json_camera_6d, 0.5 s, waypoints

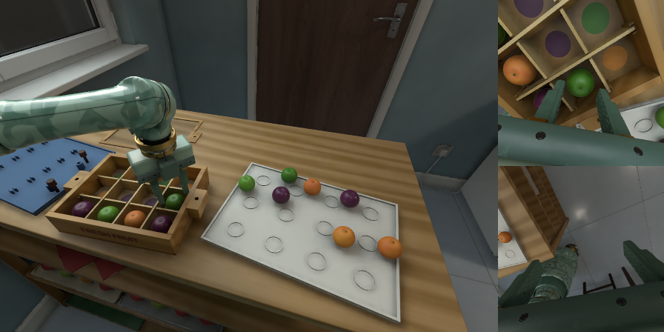R 530 33 194, 0 75 66, 90 29 -33, 110. L -166 58 526, 0 75 66, 84 -36 41, 44. Base. Head 26 41. Camera 455, 0 -75 -66
{"right": {"position": [0.530, 0.033, 0.194], "rotation": [0.440, -0.590, 0.677, 0.898, 0.289, -0.331], "gripper": 0.110}, "left": {"position": [-0.166, 0.058, 0.526], "rotation": [-0.550, -0.551, 0.628, 0.835, -0.361, 0.415], "gripper": 0.044}, "base": [0.000, 0.000, 0.000], "head": [0.455, 0.718]}

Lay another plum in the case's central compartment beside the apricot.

{"right": {"position": [0.530, 0.033, 0.194], "rotation": [0.440, -0.591, 0.676, 0.898, 0.289, -0.331], "gripper": 0.110}, "left": {"position": [-0.073, 0.029, 0.505], "rotation": [-0.549, -0.551, 0.629, 0.836, -0.359, 0.415], "gripper": 0.053}, "base": [0.000, 0.000, 0.000], "head": [0.455, 0.718]}
